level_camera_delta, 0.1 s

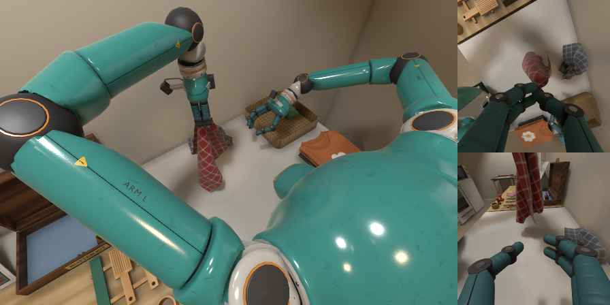R 55 583 561, -77 41 -49, -53 1 85, 31, tips 0 -25 145, 12 23 147, -12 23 147. L -97 409 432, 0 100 0, -8 0 100, 0, tips 0 6 145, 12 -3 147, -12 -2 146. Base. Camera 1545, -6 79 61, 100 8 0

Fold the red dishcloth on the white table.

R500500500500500500501t500500500i500500500m500500500 L502501501500494500500t500486493i500513493m500511494
